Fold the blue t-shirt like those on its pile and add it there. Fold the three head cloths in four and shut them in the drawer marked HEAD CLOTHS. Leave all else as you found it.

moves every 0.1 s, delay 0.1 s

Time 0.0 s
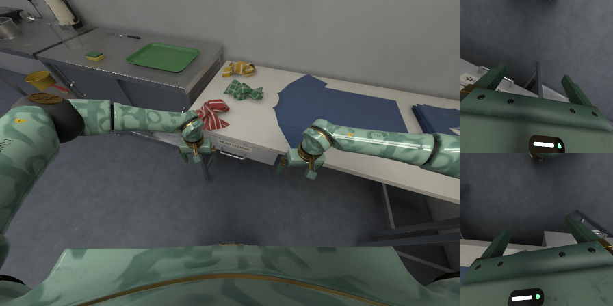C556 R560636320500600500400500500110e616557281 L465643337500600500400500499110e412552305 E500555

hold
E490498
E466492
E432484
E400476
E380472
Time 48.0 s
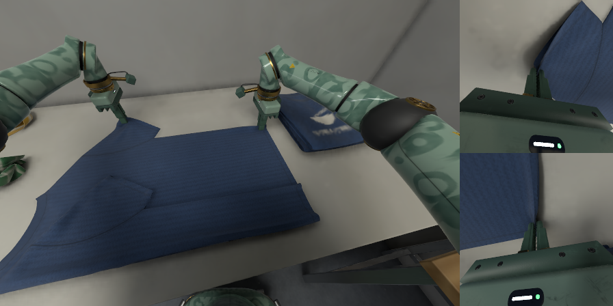C550 R527595362499600503479496598004e572544302 L399589365499600504521504402004e392536290 E500550

R501491496503500500500 L503472488503500500500
R501491496503500501500 L503472486503500500500
R501492495504500501500 L503473485503500501500
R501493495504500501500 L503474483503499501500
R502494495504500501500 L504475482504500500500
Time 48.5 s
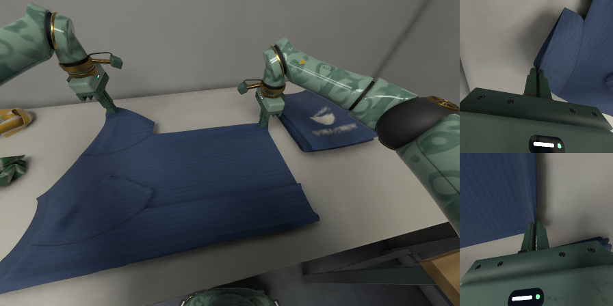C550 R527591359498599510479490597004e578543301 L400574358497599510520510403004e383530282 E500550

R501493495504500501500 L504476481504500500500
R501494495504500501500 L504478479503500501500
R501495495503500501500 L505480477503500501500
R502495494503500501500 L505482476503500500500
R501495494503500500500 L505483476503500500500
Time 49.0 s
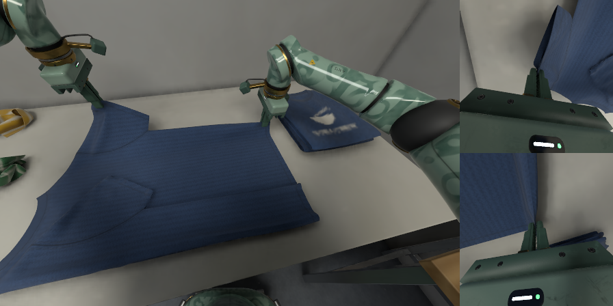C550 R528588357496599517479483596004e583544299 L402563347496598517520518404004e375527273 E500550

R501497495503500500500 L504486480502500500500
R500498497 L503490486501500500500
L502495493
R500499499
L500500499
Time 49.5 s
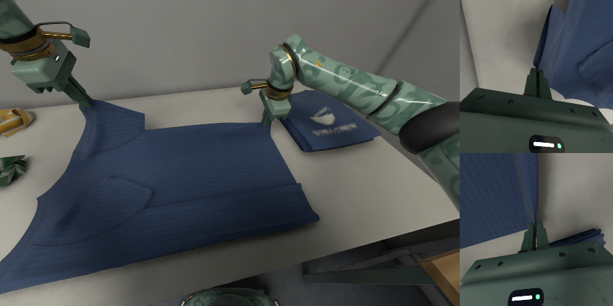C550 R528586355496598520479480596004e585544299 L404558339496598520520520404004e373526269 E500550

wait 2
R501499500501500500500
hold
R500500499 B498499501
B490493505
B478484512
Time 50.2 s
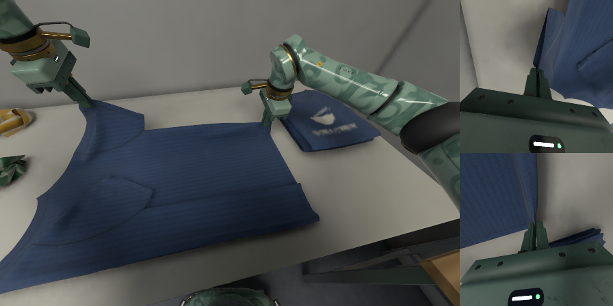C550 R528587355496598520479479596004e586544297 L404558339496598519520520404004e373526267 E500550

B467474520
B460466527
B457462530
L502499499501500501500 B459467523
B466476517
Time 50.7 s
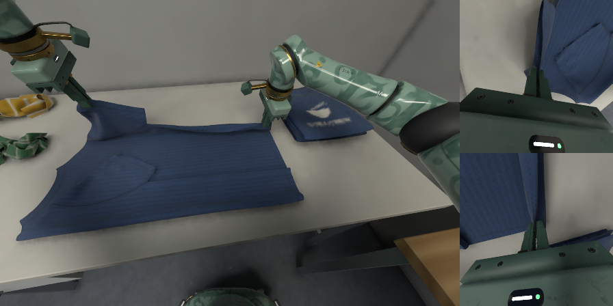C550 R528586355496598521479479596004e586544297 L404558339496598520520520404004e373526266 E500550

B477486510
B490495504
hold
hold
hold
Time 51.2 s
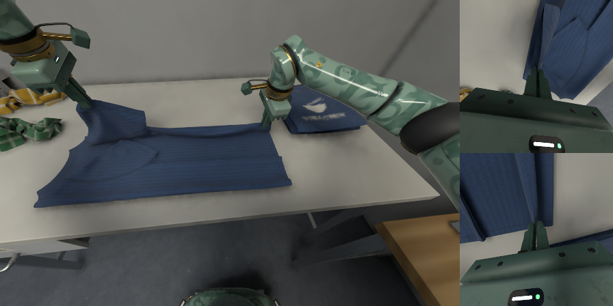C550 R528587355496598520479479596004e585544298 L404558339495598520520521404004e372526268 E500550

hold
hold
hold
hold
hold
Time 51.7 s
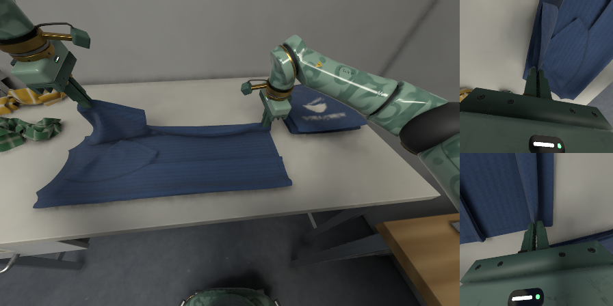C550 R528587355496598521479479596004e585544298 L404558339495598520520521404004e372526269 E500550

R500499498501501500500 L501501493501501500500
R501500497502502501500 L503504485501502500500
R502500495504504501500 L504507477502503500500
R502501494505505501500 L505511472502504500500
R501502494505505501500 L505515470502505500500
